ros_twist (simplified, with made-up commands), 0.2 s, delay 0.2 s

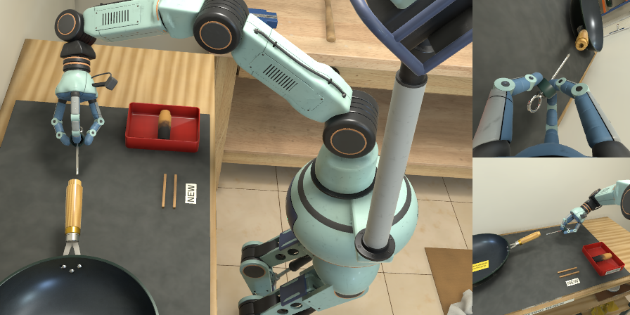R 577 74 119, -14 80 -58, 81 43 40, 17, tips 0 -25 146, 2 1 143, -19 13 146. Base. Camera 312 1032 1102, -7 -70 -72, -99 -4 13

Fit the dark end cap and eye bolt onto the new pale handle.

twist: {linear: {x: -0.003, y: 0.025, z: 0.058}, angular: {x: -0.22, y: -0.04, z: 0.00}}
gripper: {position: 0.002}
thumb: {thumb_x: 0.000, thumb_y: 0.000, thumb_z: 0.000}
index: {index_x: 0.000, index_y: 0.000, index_z: 0.000}
middle: {middle_x: -0.003, middle_y: -0.007, middle_z: -0.003}
cmd_vel: {linear: {x: 0.000, y: 0.000}, angular: {z: 0.00}}
